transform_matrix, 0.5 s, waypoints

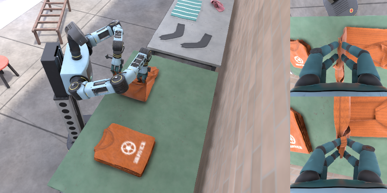R 484 -67 231, -9 -19 -98, 42 88 -21, 1, tips 19 2 129, 19 19 130, -19 14 131, -19 -3 131. L 304 23 230, -9 -19 -98, 42 88 -21, 2, tips 18 12 130, 19 -7 131, -19 -7 132, -19 10 131. Base. Camera 361 -1165 1366, 9 64 -76, 100 -9 4
right matrix: -0.905 0.417 -0.087 0.484 0.426 0.885 -0.189 -0.067 -0.002 -0.208 -0.978 0.231; gripper: 0.001; thumb: 0.019 0.002 0.129; index: 0.019 0.019 0.130; middle: -0.019 0.014 0.131; ring: -0.019 -0.003 0.131
left matrix: -0.902 0.422 -0.088 0.304 0.431 0.882 -0.188 0.023 -0.002 -0.208 -0.978 0.230; gripper: 0.002; thumb: 0.018 0.012 0.130; index: 0.019 -0.007 0.131; middle: -0.019 -0.007 0.132; ring: -0.019 0.010 0.131
base: 0.000 0.000 0.000

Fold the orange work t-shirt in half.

right matrix: -0.905 0.417 -0.087 0.484 0.426 0.885 -0.190 -0.066 -0.002 -0.209 -0.978 0.232; gripper: 0.000; thumb: 0.019 0.027 0.110; index: 0.019 -0.021 0.104; middle: -0.019 -0.028 0.100; ring: -0.019 0.036 0.095
left matrix: -0.902 0.422 -0.089 0.304 0.432 0.882 -0.189 0.024 -0.002 -0.209 -0.978 0.230; gripper: 0.000; thumb: 0.018 -0.015 0.114; index: 0.019 0.034 0.097; middle: -0.019 0.034 0.096; ring: -0.019 -0.034 0.096
base: 0.060 0.123 -0.002
